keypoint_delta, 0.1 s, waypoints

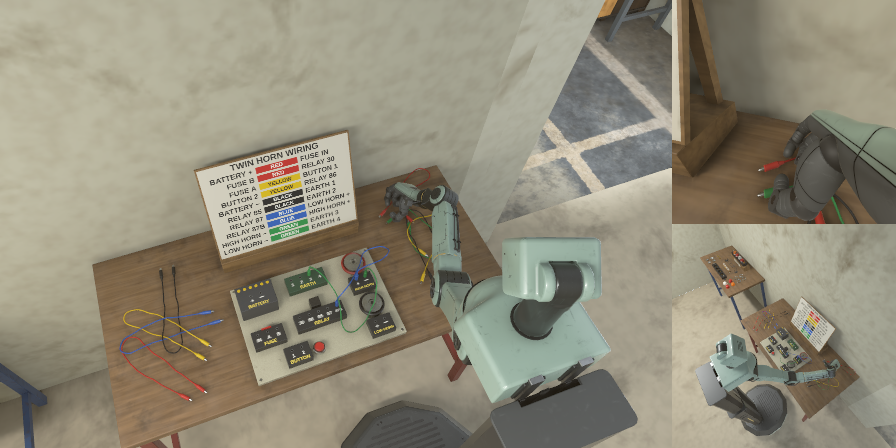R 229 1555 1107, -44 89 -11, -23 0 97, 17, tips 20 29 130, 24 77 130, 8 52 89, -14 48 80. Base. Camera 1574, 2 83 56, 100 -3 0

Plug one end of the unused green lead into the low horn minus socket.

R505496501495499506499499493t502506499i500500500m500500500r500500500 B500500500
